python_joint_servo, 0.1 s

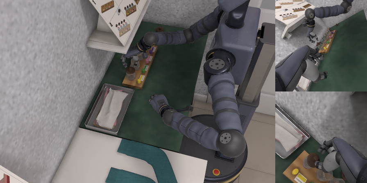R joints 38 6 -48 101 9 -87 39, 550 32 137, 7 4 -100, 97 23 8, 30, tips 15 24 124, 23 69 126, 7 69 125, -10 41 66, -21 39 59. L joints 80 111 -116 138 128 -19 -74, 299 270 157, 21 -27 -94, -57 74 -35, 40, tips 15 -19 124, 21 -74 125, 4 -74 126, -13 -75 122, -28 -77 110. Torso joints 757. Base. Camera 67 1087 1372, 24 -57 -79, -94 -33 -5
right.servo_j([0.656, 0.106, -0.830, 1.758, 0.149, -1.517, 0.672])
right.gripper.move(0.030)
right.move_thumb(0.015, 0.024, 0.124)
right.move_index(0.023, 0.069, 0.126)
right.move_middle(0.007, 0.069, 0.125)
right.move_ring(-0.010, 0.041, 0.066)
right.move_little(-0.021, 0.039, 0.059)
left.servo_j([1.397, 1.943, -2.031, 2.407, 2.242, -0.337, -1.298])
left.gripper.move(0.040)
left.move_thumb(0.015, -0.019, 0.124)
left.move_index(0.021, -0.074, 0.125)
left.move_middle(0.004, -0.074, 0.126)
left.move_ring(-0.013, -0.075, 0.122)
left.move_little(-0.028, -0.077, 0.110)
torso.move(0.757)
base.move(0.000, 0.000, 0.000)

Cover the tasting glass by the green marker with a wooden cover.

right.servo_j([0.675, 0.186, -0.829, 1.788, 0.187, -1.498, 0.698])
right.move_thumb(0.015, 0.025, 0.124)
right.move_middle(0.007, 0.070, 0.125)
left.servo_j([1.395, 1.943, -2.027, 2.409, 2.240, -0.336, -1.294])
left.move_thumb(0.015, -0.020, 0.124)
left.move_middle(0.004, -0.074, 0.125)
left.move_little(-0.027, -0.076, 0.109)
